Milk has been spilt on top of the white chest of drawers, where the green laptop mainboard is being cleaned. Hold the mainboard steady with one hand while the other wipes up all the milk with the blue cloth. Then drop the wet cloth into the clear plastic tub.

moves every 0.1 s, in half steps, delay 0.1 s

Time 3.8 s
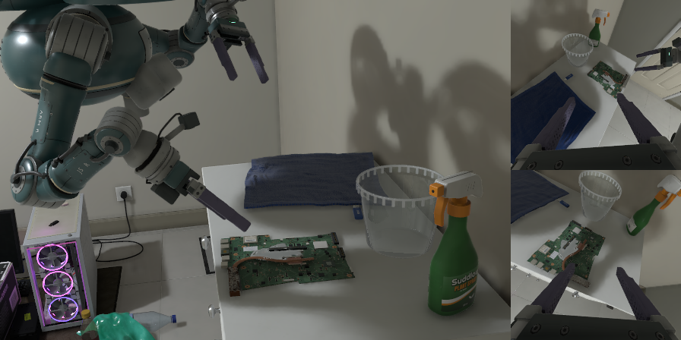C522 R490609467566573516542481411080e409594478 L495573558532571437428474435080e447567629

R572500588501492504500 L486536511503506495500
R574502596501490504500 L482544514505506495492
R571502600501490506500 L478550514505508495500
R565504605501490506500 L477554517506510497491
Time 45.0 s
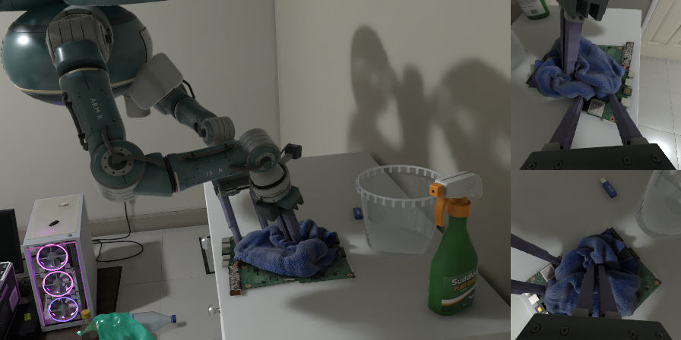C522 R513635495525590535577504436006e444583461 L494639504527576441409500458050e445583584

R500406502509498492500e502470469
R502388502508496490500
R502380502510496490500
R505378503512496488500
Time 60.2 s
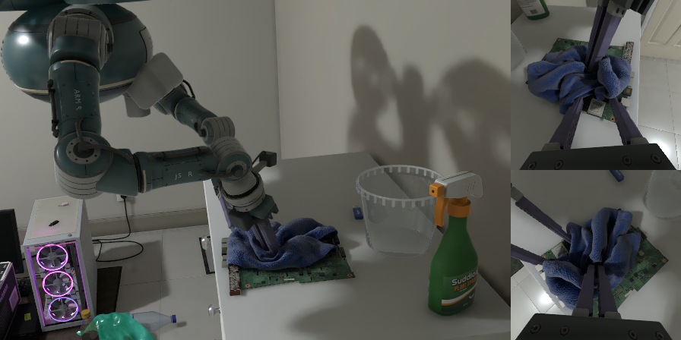C522 R502637489525590534577503436006e434577452 L494639504527576441409500458050e445583584

R479510498
R471510498
R464510503e484490489
R465510509
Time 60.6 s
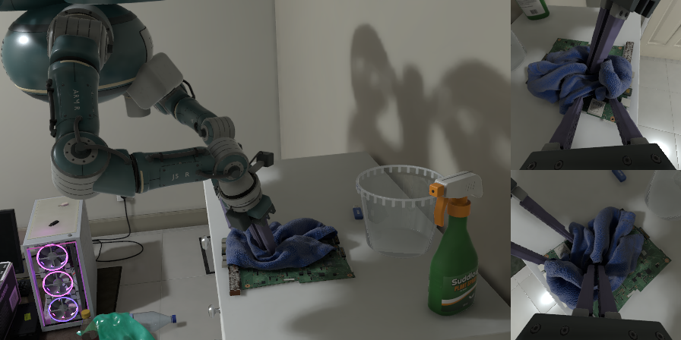C522 R500637489526590535577503436006e432575450 L494639504527576441409500458050e445583584

R469510516
R473510519
R481510516
R486508511
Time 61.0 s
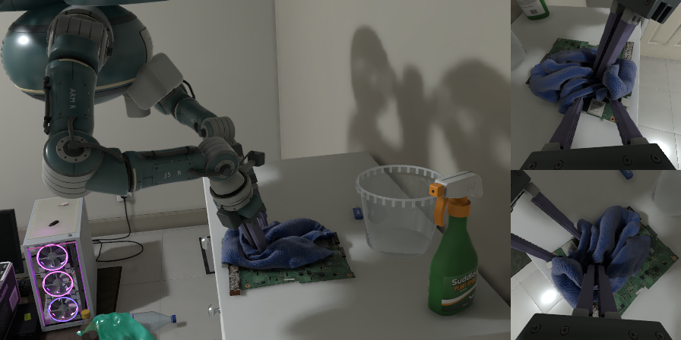C522 R497638491525590535577503436006e430575450 L494639504527576441409500458050e445583584

R489506506
hold
hold
hold
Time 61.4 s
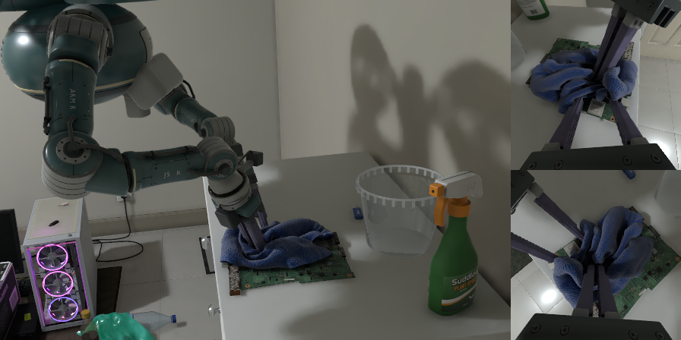C522 R496638492525590534577503436006e430575450 L494639504527576441409500458050e445583584

hold
hold
hold
hold
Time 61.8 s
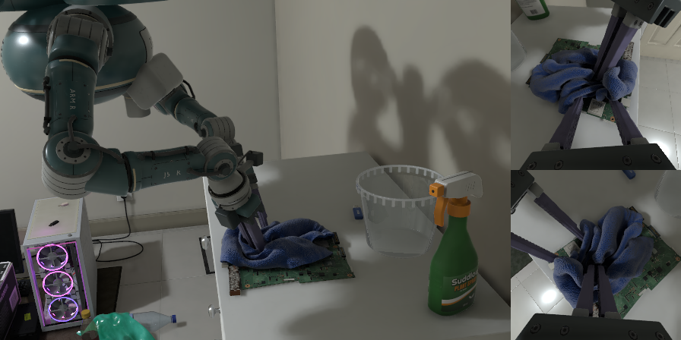C522 R496638492525590535577503436006e430575450 L494639504527576441409500458050e445583584

hold
hold
hold
hold
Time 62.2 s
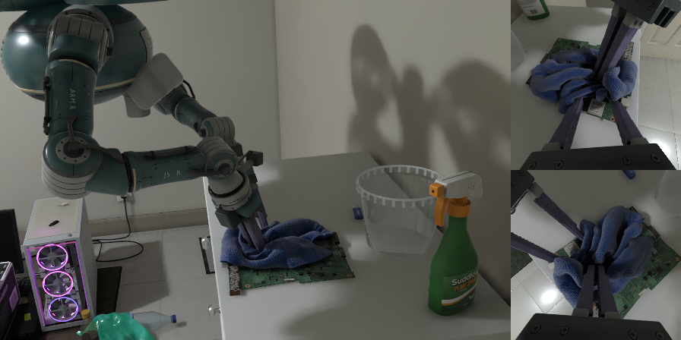C522 R496638492525590535577503436006e430575450 L494639504527576441409500458050e445583584

hold
hold
hold
hold
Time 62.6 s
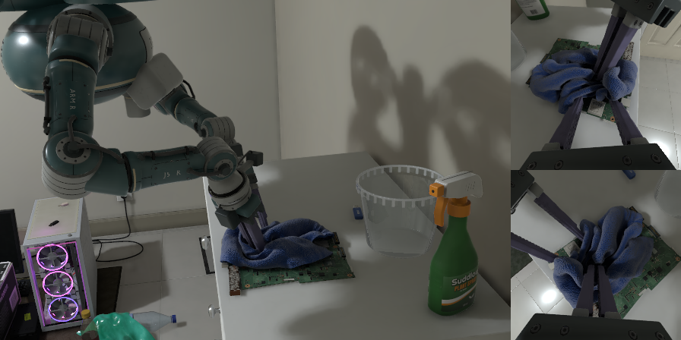C522 R496638492525590535577503436006e430575450 L494639504527576441409500458050e445583584

hold
hold
hold
hold
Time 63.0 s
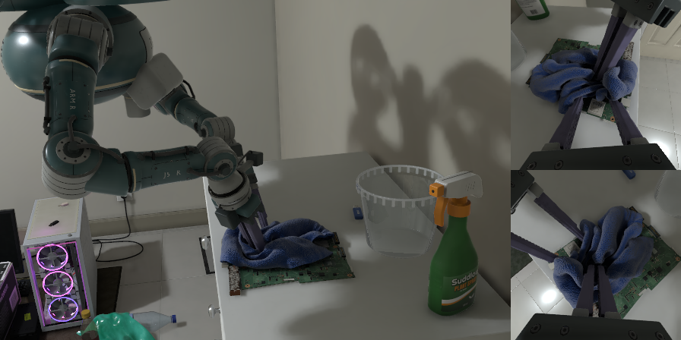C522 R496638492525590535577503436006e430575450 L494639504527576441409500458050e445583584

hold
hold
hold
hold
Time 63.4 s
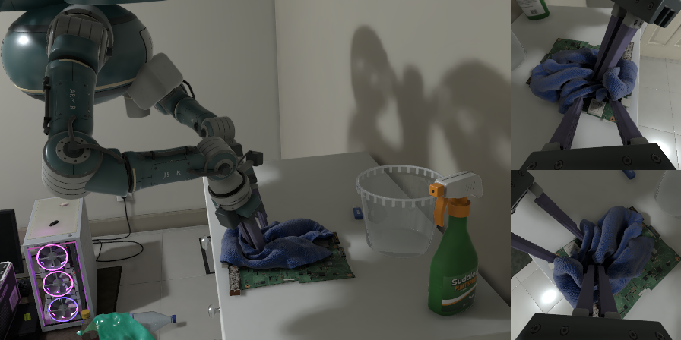C522 R496638492525590535577503436006e430575450 L494639504527576441409500458050e445583584

hold
hold
hold
hold
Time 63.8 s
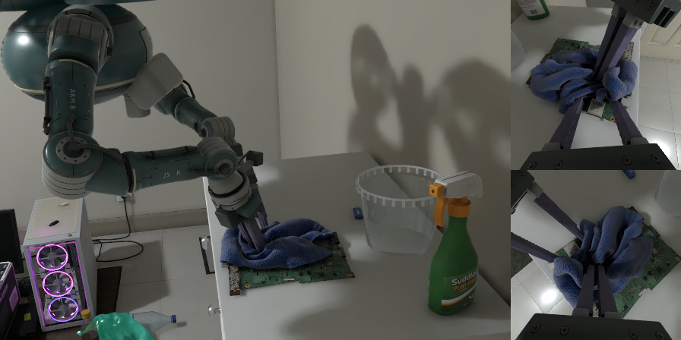C522 R496638492525590535577503436006e430575450 L494639504527576441409500458050e445583584

hold
hold
hold
hold
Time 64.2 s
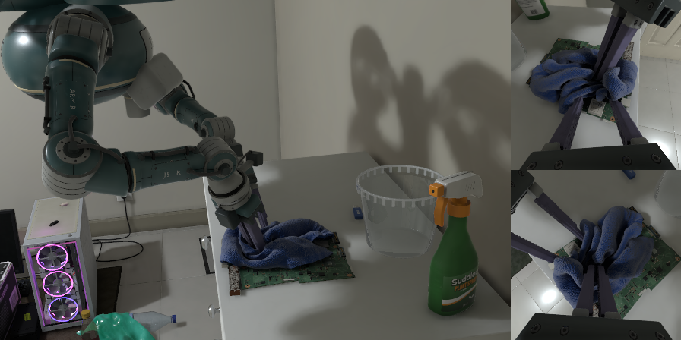C522 R496638492525590535577503436006e430575450 L494639504527576441409500459050e445583584

hold
hold
hold
hold
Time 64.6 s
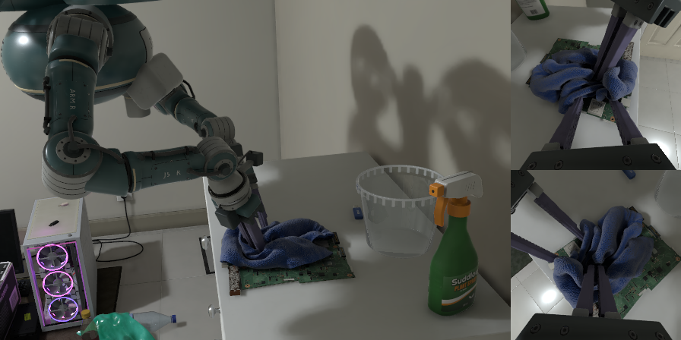C522 R496638492525590535577503436006e430575450 L494639504527576441409500459050e445583584

hold
hold
hold
hold
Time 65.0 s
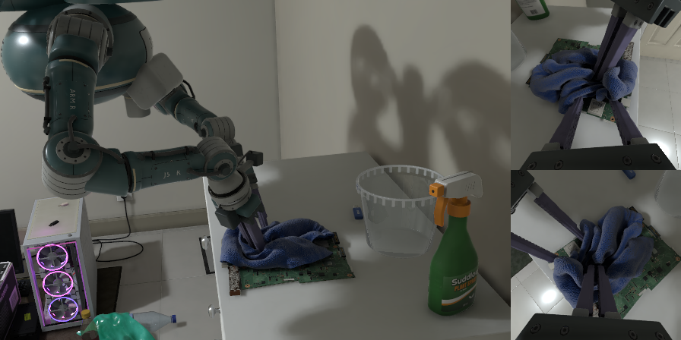C522 R496638492525590535577503436006e430575450 L494639504527576441409500459050e445583584

hold
hold
hold
hold
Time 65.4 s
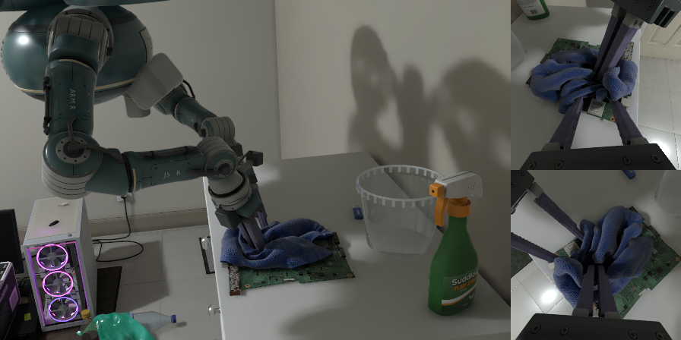C522 R496638492525590535577503436006e430575450 L494639504527576441409500459050e445583584

hold
hold
hold
hold
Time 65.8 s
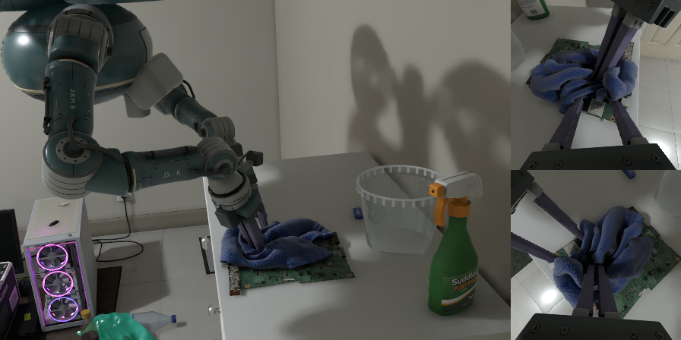C522 R496638492525590535577503436006e430575450 L494639504527576441409500459050e445583584

hold
hold
hold
hold
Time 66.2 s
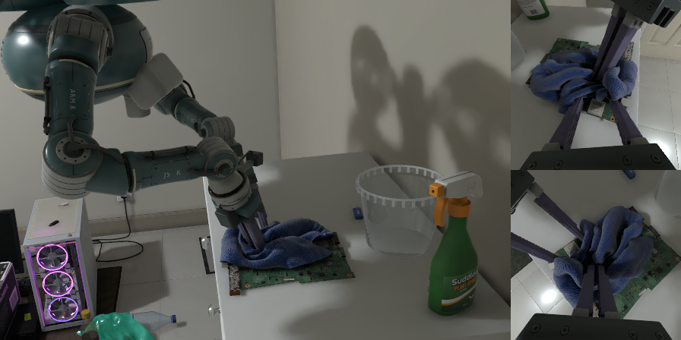C522 R496638492525590535577503436006e430575450 L494639504527576441409500459050e445583584

hold
hold
hold
hold
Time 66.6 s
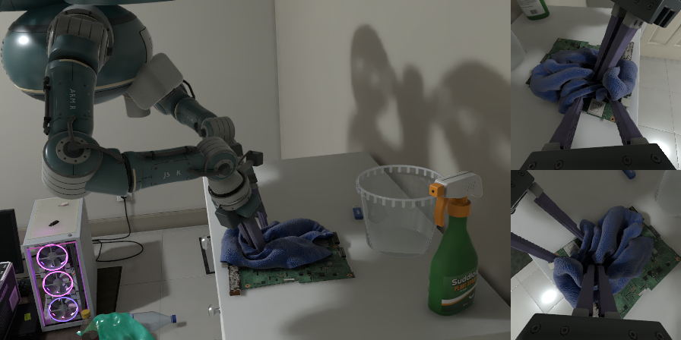C522 R496638492525590535577503436006e430575450 L494639504527576441409500459050e445583584

Re491520516
Re486538531
Re482548542
Re486546543
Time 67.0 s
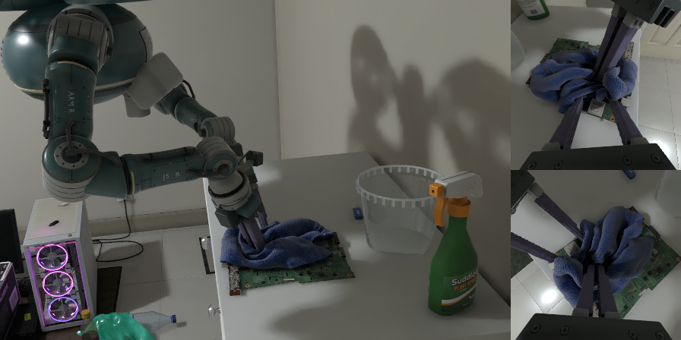C522 R496638492525590535577503436006e428581455 L494639504527576441409500459050e445583584

Re489544547
R493498503e493534538
R497484505502500500500e500518520
R505458505504500497500
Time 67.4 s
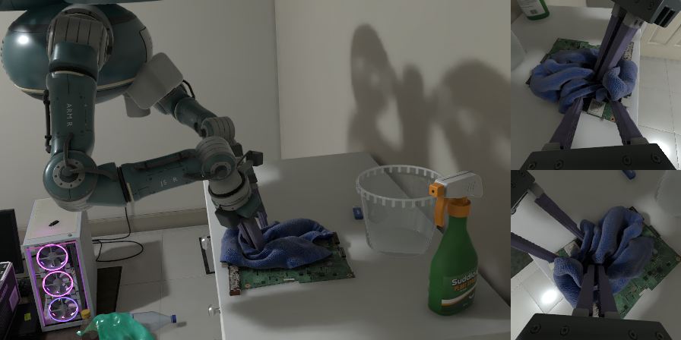C522 R496637492525590535577504436006e426587461 L494639504527576441409500459050e445583584

R515428505505498495500
R521404504509498492500
R525394505508496490500
R527390505510496490500
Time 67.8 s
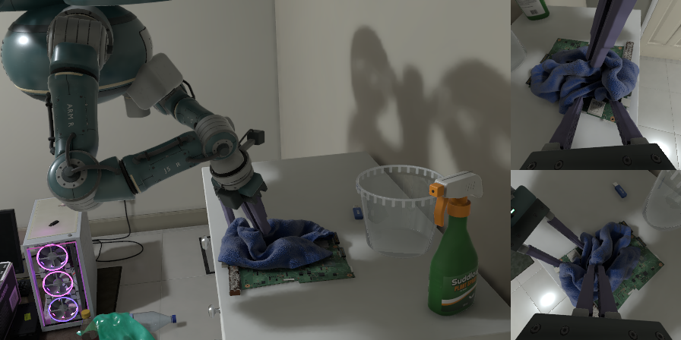C522 R500622492528588538577503437006e431584458 L494639504527576441409500459050e445583584

R529386504510496488500
R529386504512496488500e544460475
R530388506512496488500e546456475
R532388506512496488500
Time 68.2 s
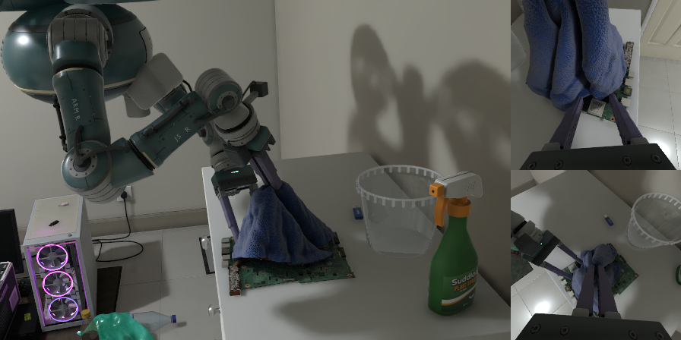C522 R506600493534583544579500439006e440577454 L494639504527576441409500459050e445583584

R532386506511496486500
R532384506511496486500
R532386506513496485500
R540390506513496485500
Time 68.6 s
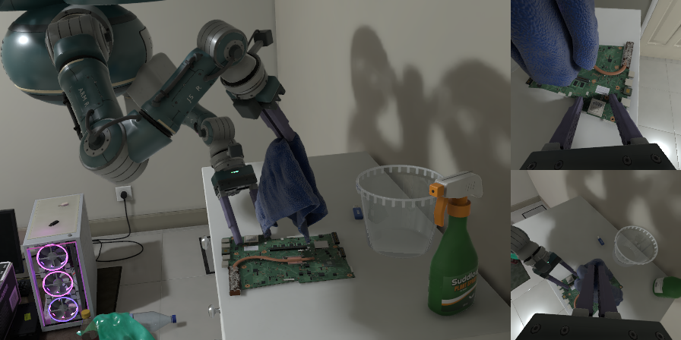C522 R513578494540576551581497441006e450568451 L494639504527576441409500459050e445583584

R551400508513496483500
R567416511507502484500
R580438511495512485500
R587462509485522487500
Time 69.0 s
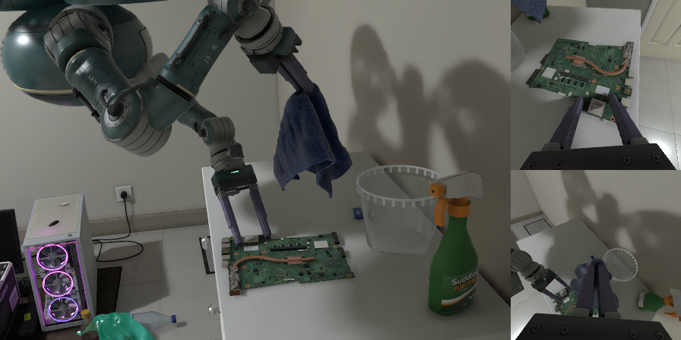C522 R526558495548569554580491440006e460557453 L494639504527576441409500459050e445583584

R589482509479526488500
R594496510480526490500e560484556
R594502510480524490500e557486560
R594506510480524490500
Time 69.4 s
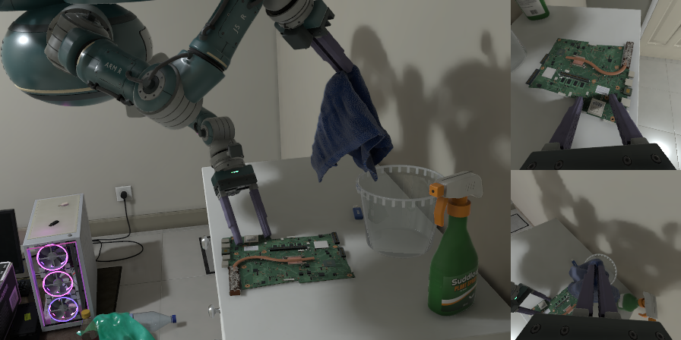C522 R542555497558571539570480431006e471553462 L494639504527576441409500458050e445583584

R594506510480524490500
R583506508484522491500
R565504508486518492500
R540504504491512494500
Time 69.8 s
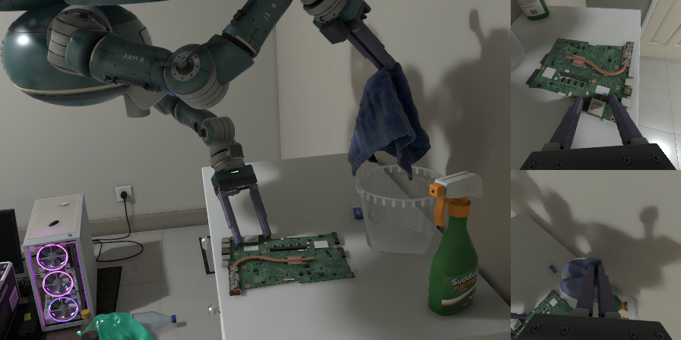C522 R559556498566572521558468425006e479548473 L494639504527576441409500458050e445583584

R519504504
hold
hold
hold
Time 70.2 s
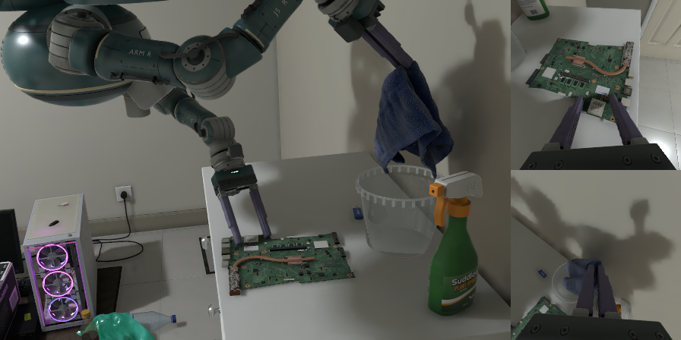C522 R563556498569571517555465424006e480548475 L494639504527576441409500458050e445583584

hold
hold
hold
hold
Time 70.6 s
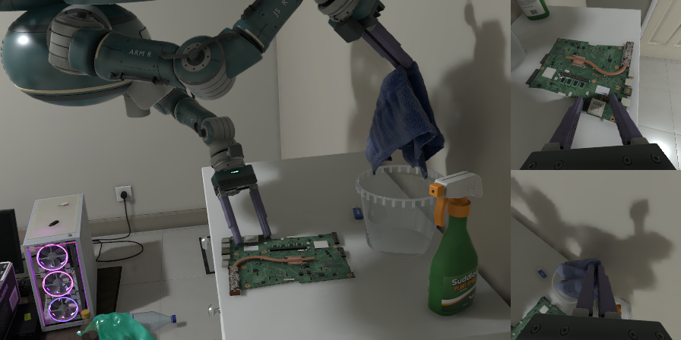C522 R563556498569571517555465424006e480548475 L494639504527576441409500458050e445583584

hold
hold
hold
hold
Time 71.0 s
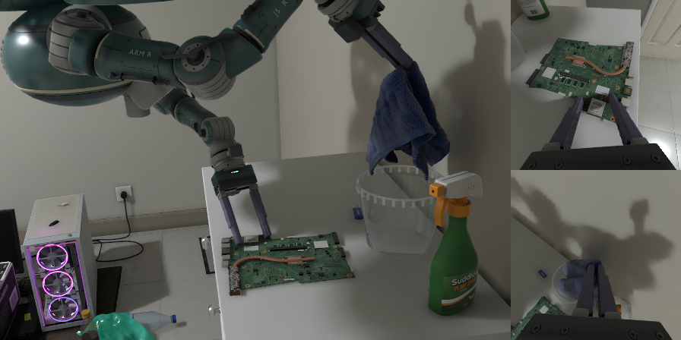C522 R563556498569571517555465424006e480548475 L494639504527576441409500458050e445583584

hold
hold
hold
hold
